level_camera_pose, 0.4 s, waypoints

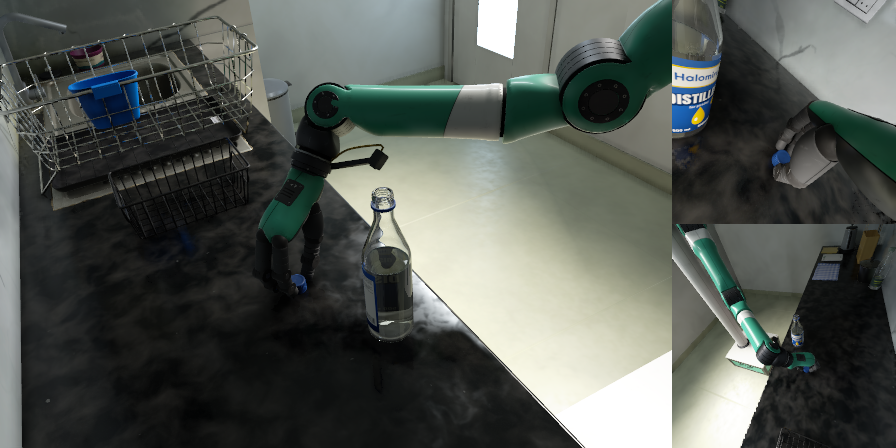R -123 579 668, -6 100 -7, -67 -9 -74, 24, tips 22 35 154, 34 79 155, 9 79 155. Camera 602, -6 58 81, 99 10 0
R469645417494600493433491426024t500500500i500500500m500500500

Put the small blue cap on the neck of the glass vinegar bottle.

R469645417494600493433491426006t504537486i497482493m498482492
